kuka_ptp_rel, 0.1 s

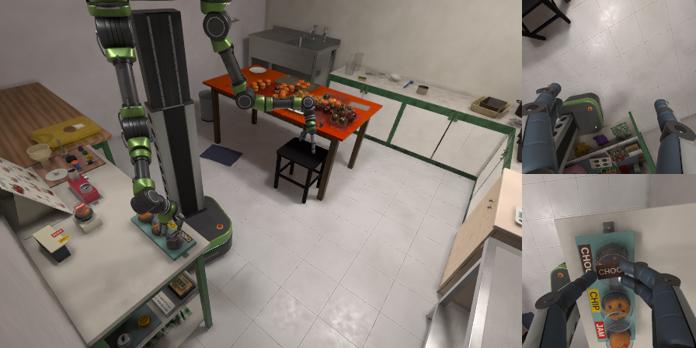R joints 15 24 55 36 -97 58, 571 -281 98, 5 1 -100, 25 -97 0, 31, tips 0 -25 145, 12 23 147, -12 24 146. L joints 54 15 79 39 -79 107, 439 592 168, 3 1 -100, 96 -28 2, 126, tips 0 75 145, 12 -74 147, -12 -74 147. Torso joints 833. Base. Camera 1349 -443 1022, -61 48 -63, 58 82 5

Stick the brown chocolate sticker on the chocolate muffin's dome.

R: PTP_REL {A1 0.01, A2 -0.12, A3 0.52, A4 0.03, A5 -0.33, A6 0.23}
R: GRIP(30.7)
